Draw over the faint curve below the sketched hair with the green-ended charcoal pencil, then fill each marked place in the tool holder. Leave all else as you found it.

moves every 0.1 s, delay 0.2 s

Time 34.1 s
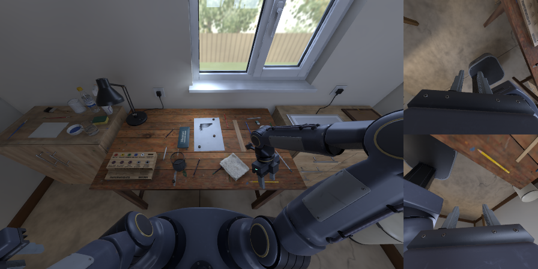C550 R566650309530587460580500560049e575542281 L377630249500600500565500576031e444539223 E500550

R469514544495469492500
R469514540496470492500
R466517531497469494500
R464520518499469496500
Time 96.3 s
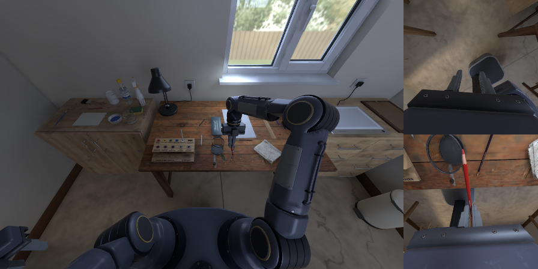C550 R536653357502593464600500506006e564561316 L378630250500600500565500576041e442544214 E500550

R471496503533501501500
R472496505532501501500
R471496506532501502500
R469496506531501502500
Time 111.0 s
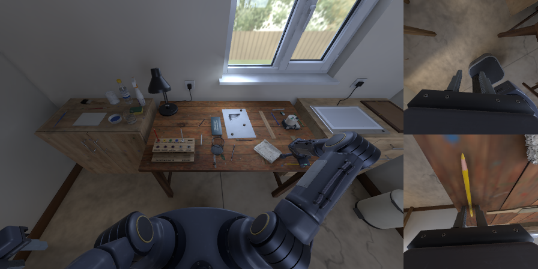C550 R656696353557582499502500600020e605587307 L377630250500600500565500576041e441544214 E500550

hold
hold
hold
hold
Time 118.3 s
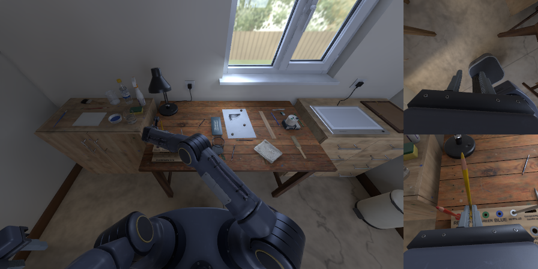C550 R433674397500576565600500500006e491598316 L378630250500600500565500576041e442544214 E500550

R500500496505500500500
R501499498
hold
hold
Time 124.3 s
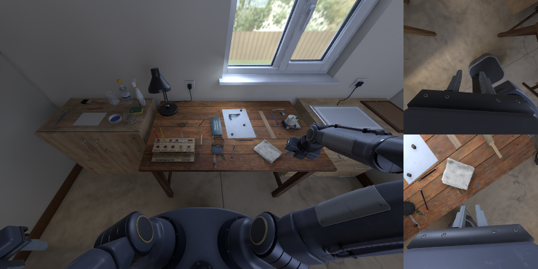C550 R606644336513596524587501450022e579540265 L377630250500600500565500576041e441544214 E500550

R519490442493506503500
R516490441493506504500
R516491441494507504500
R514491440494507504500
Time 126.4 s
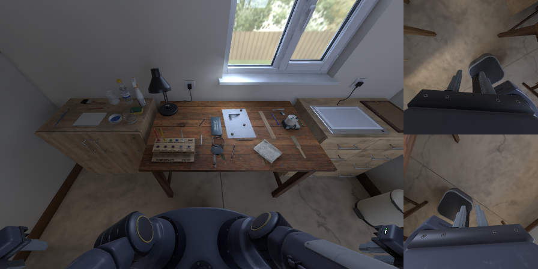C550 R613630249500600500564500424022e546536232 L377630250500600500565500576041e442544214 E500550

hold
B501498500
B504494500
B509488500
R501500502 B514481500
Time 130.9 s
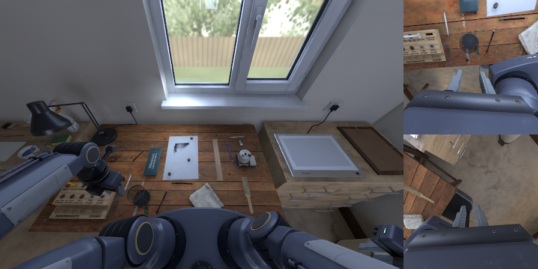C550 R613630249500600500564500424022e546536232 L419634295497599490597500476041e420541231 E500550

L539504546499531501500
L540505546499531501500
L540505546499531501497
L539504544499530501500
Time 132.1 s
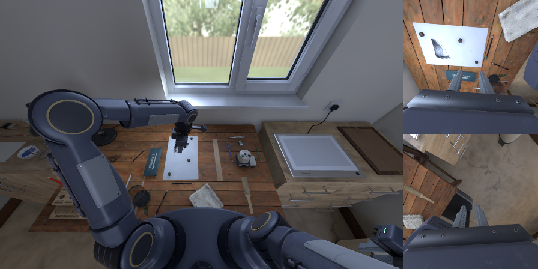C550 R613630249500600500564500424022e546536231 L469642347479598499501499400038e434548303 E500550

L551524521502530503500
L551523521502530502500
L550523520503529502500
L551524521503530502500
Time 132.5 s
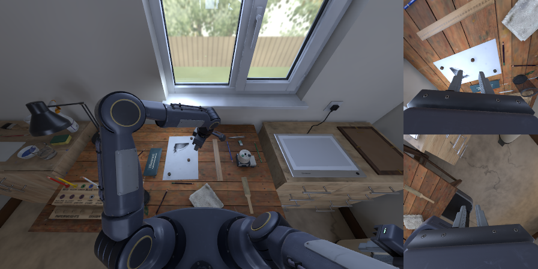C550 R613630249500600500564500424022e545536231 L494653358477597512452499412038e449558316 E500550

L551523521503530501500
L550523521503530501500
L551523521504530501500
L549523520504528500500
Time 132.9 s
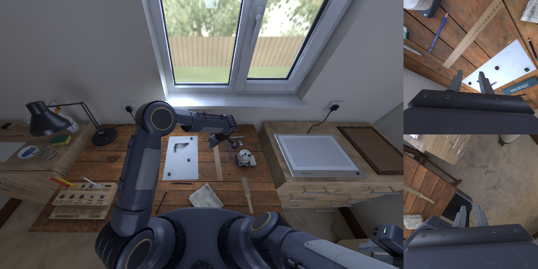C550 R613630249500600500564500424022e545536231 L516664367482595524419499441038e465570323 E500550

L546524520503527500500
L531522516503519500500
L517519512502511499500
L508513508501505499500
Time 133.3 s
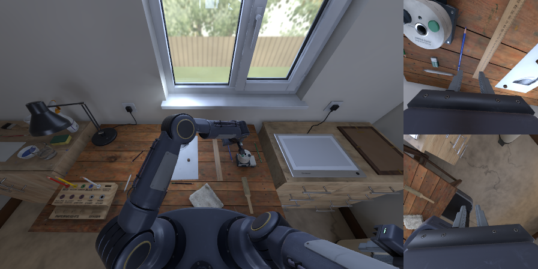C550 R613630249500600500564500424022e545536231 L537674376492594533402499480038e478585326 E500550

L503507504501502499500
L501503502
hold
L499500500500501500500
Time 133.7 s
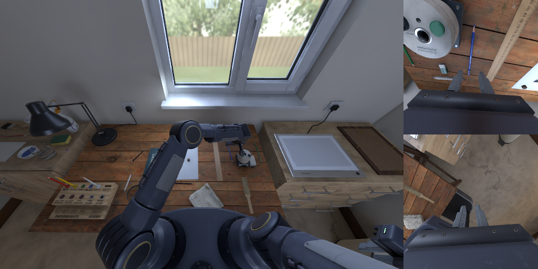C550 R613630249500600500564500424022e545536231 L543681380496594535400500491038e482591327 E500550

hold
hold
hold
hold
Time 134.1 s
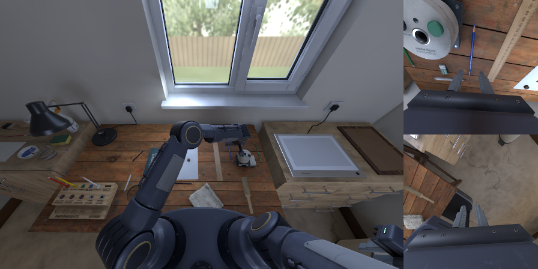C550 R613630249500600500564500424022e545536231 L543682380497593535400500492038e482592328 E500550

hold
L498499500
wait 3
L499513505500500500492
L498527510500500500485
L498530510
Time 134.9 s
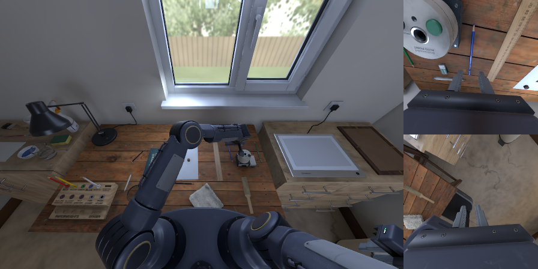C550 R613630249500600500564500424022e545536231 L543682380497593535400500492038e482592328 E500550

L499524508501500499483
L499518504
L499512501
L500505500500500500500
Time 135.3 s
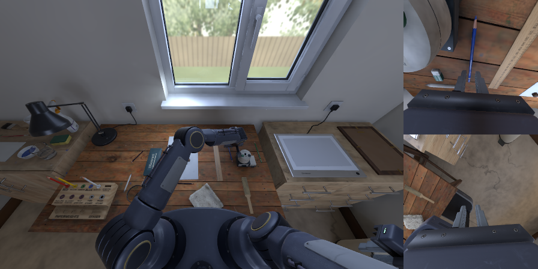C550 R613630249500600500564500424022e545536231 L542693385497593535400500492021e484602329 E500550

hold
hold
L499499499500500500480
hold
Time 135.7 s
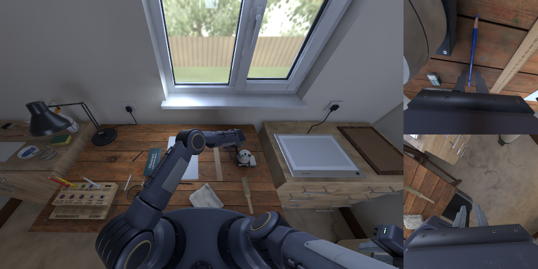C550 R613630249500600500564500424022e545536231 L543696385497593536400500492021e485604329 E500550

hold
hold
hold
hold
hold
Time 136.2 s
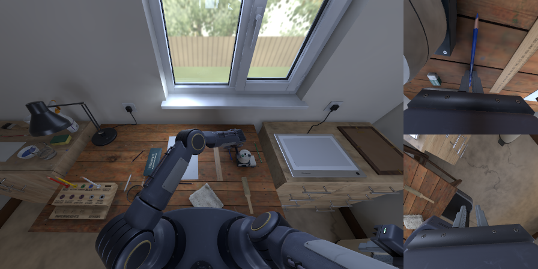C550 R613630249500600500564500424022e545536231 L542696385497593535400500492006e485604329 E500550

hold
L497488499500499500500
L493476497500497500500
L481472491498490499500
L467475482496483499500e477469503
L455480475495476499500
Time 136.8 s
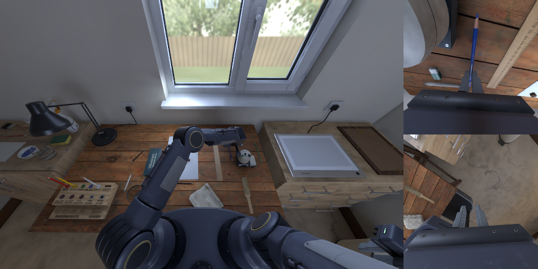C550 R613630249500600500564500424022e545536231 L540690384496594535401500488006e483600329 E500550

L447483471494472499500
L443485469494470498500
L443485468494470497500
L445485468495470496500
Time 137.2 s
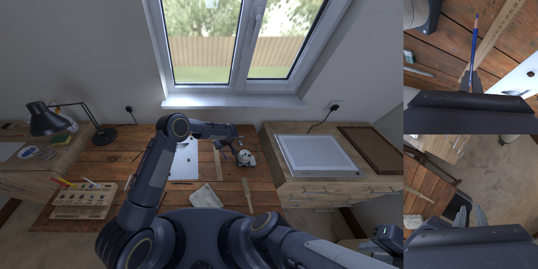C550 R613630249500600500564500424022e545536231 L521682374487596525411500454006e472585329 E500550

L446485469495470496500
L446485469495470496500
L445485468496470495500
L445485468497469495500
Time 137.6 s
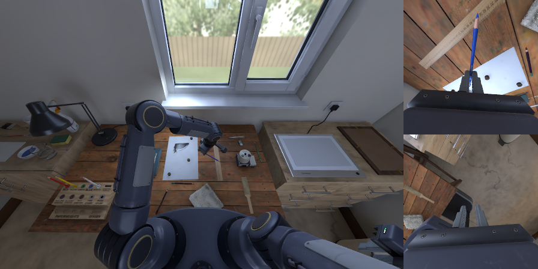C550 R613630249500600500564500424022e545536232 L500677363485598514436501423006e455570326 E500550

L447485469497470495500e456476474
L447485470498471494500e456477470
L448485471499471494500e459477464
L448486471500470494500
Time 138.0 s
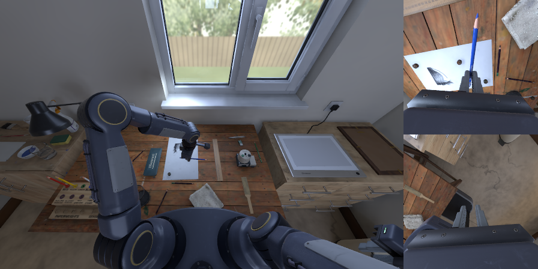C550 R613630249500600500564500424022e545536232 L477670350489599503476500403006e436558316 E500550

L448487472500472494500
L446489474501474492500
L445494477503477491500
L446499481504480490500
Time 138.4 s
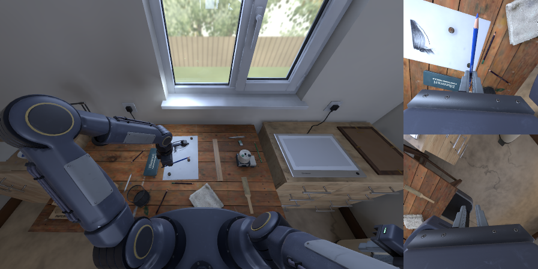C550 R613630249500600500564500424022e546536232 L451664336499600500524500403006e420548298 E500550

L444501484505482489500
L443502485507483488500
L443502485507484489500
L442502486508484490500
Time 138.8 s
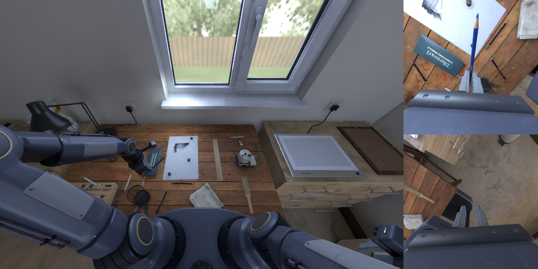C550 R613630249500600500564500424022e546536232 L427663329515598509552500415006e409544278 E500550

L442502486509484490500
L441503486510483491500
L442503486510483491500
L441502487511484492500
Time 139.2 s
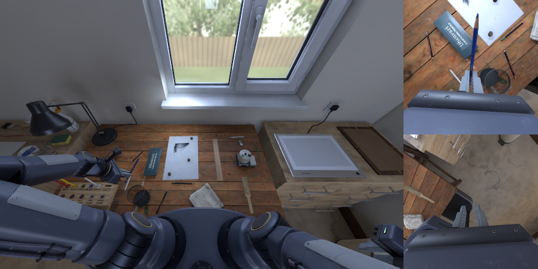C550 R613630249500600500564500424022e546536232 L402664323526593526571500430006e403545267 E500550

L441501487511484493500
L440501487512483493500
L441501487512484494500
L440502487513484495500
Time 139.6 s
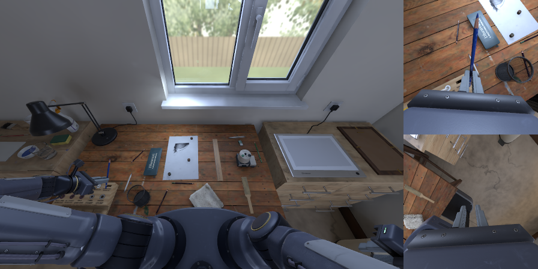C550 R613630249500600500564500424022e546536232 L376665317528583548587499450006e394550261 E500550

L443502489513484496500
L453504495512486497500
L468506503511490497500
L486508511510495498500
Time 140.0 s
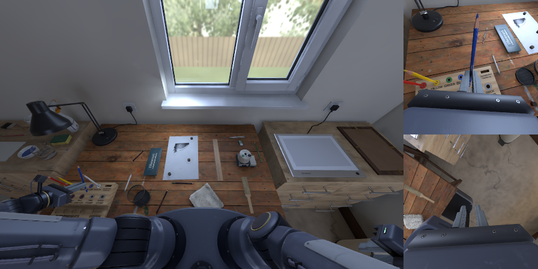C550 R614630249500600500564500424022e546536232 L354666313522572566595500469006e383560255 E500550

L498509515508498499500
L503507513505499499500
L503504508
L502502504501500500500
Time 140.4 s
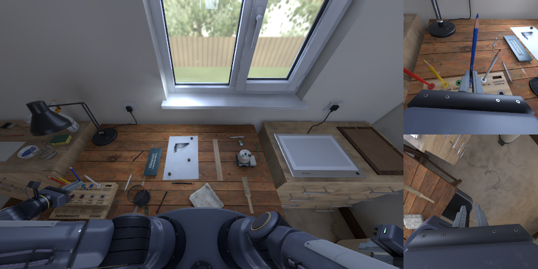C550 R614630249500600500564500424022e546536232 L345670317517560578598500478006e376570252 E500550

hold
L501500501
hold
L501499500
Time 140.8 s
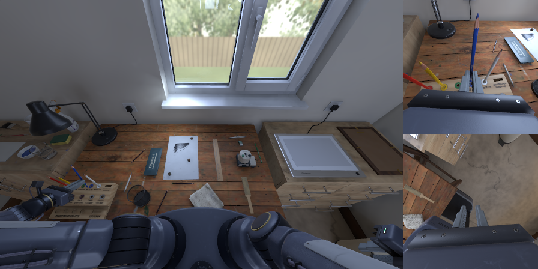C550 R614630249500600500564500424022e546536232 L346671318517559579598500479006e374572251 E500550

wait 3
L502500501
hold
hold
L501499500
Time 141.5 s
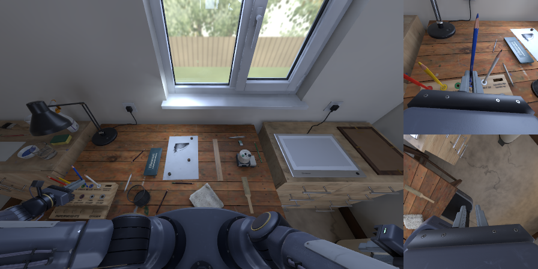C550 R614630249500600500564500424022e546536232 L346671319517559579598500479006e375572252 E500550

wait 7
L504503503
L507506506
L506505505
L502502502
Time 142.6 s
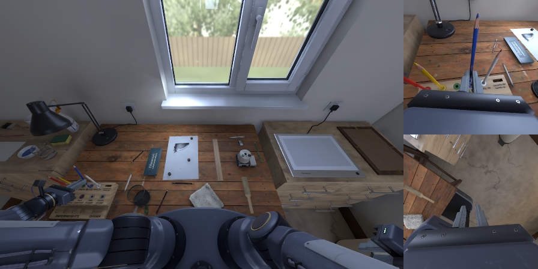C550 R614630249500600500564500424022e546536232 L347672320517559579598500479006e374572252 E500550

L501501501
L501501501
L501501501
L501501500501500500500
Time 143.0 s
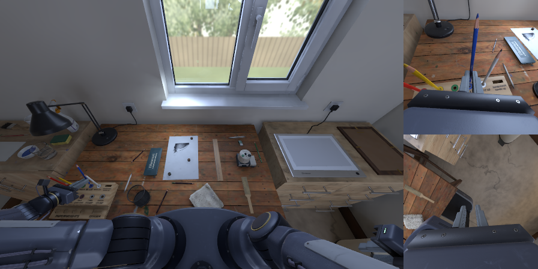C550 R614630249500600500564500424022e546536232 L348673321517559579598500479006e374573252 E500550

L500502498504500499500
L500502497507500498500
L500501497
L500499499502500500500
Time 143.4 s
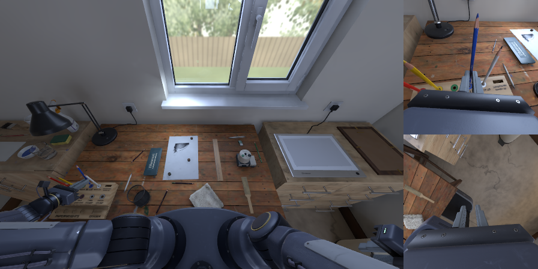C550 R613630249500600500564500424022e546536232 L348674320518555581598500479006e373574251 E500550

hold
hold
L500502496506500499500
L499506493512500497500
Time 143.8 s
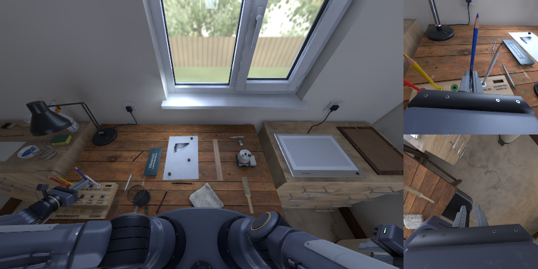C550 R614630249500600500564500424022e546536232 L348674320518552583598500478006e372577249 E500550

L499509493513500497500
L500509496509500499500
L501510498505500499500
L501510500502500499500
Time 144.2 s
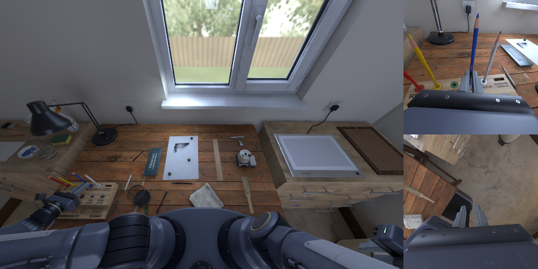C550 R614630249500600500564500424022e546536232 L347677318520539590598500478006e368585245 E500550

L500509500501500500500
L501507500501500500516
L501503500
hold
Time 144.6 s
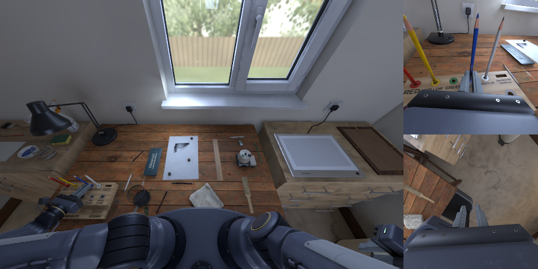C550 R614630249500600500564500424022e546536232 L347682317520535591598500478006e366592243 E500550

hold
hold
hold
hold
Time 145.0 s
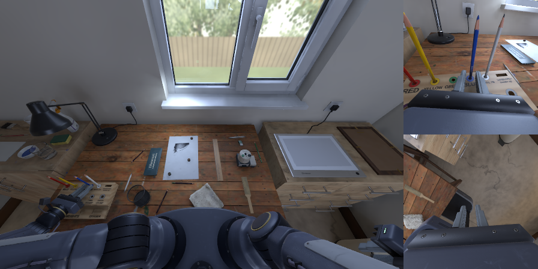C550 R614630249500600500564500424022e546536232 L347682317520535591598500478022e366593242 E500550

hold
L497489486
L495476473
L496462474
L498457485
L499470494
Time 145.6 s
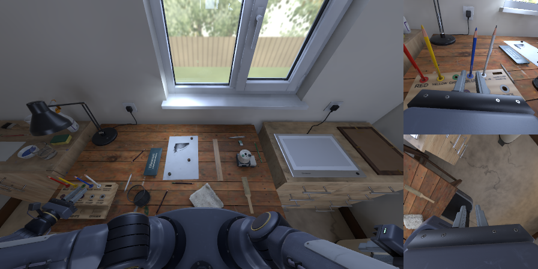C550 R614630249500600500564500424022e546536232 L346675310520535591598500479022e368588240 E500550

L501489499500500500500
hold
hold
B499500500
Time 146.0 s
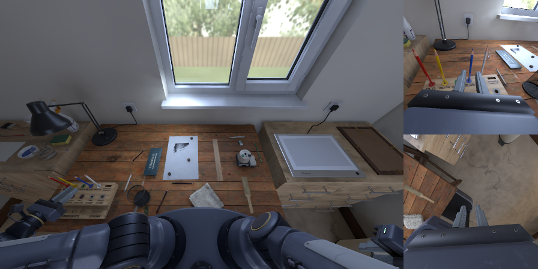C550 R613630249500600500564500424022e546536232 L345665307520536591598500479022e372578239 E500550

B493498500
B481494500
B467490499
B455487499
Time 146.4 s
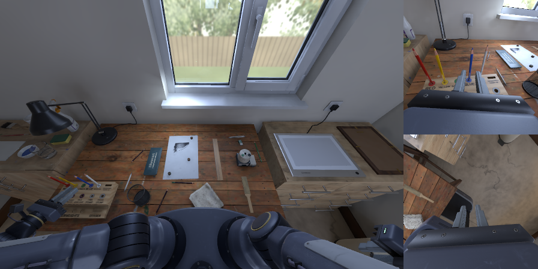C550 R614630249500600500564500424022e546536232 L345666307520536591598500478022e372578239 E500550

B448486499
L500500500 B443484500
B441483499
B444484499
